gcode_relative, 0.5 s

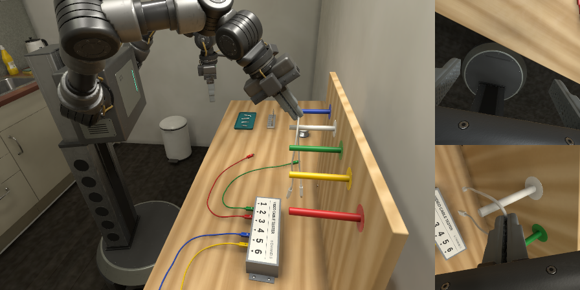R 657 -476 338, 57 -14 -81, 79 -19 58, 2. L 458 -8 226, 0 0 -100, 0 -100 0, 110. Base. Camera 495 -1017 604, -3 85 -53, 100 -2 -9

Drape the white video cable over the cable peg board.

T1 G91 G1 X31.4 Y-14.0 Z-23.9 A0.1 B-0.2 C0.1 S0.3
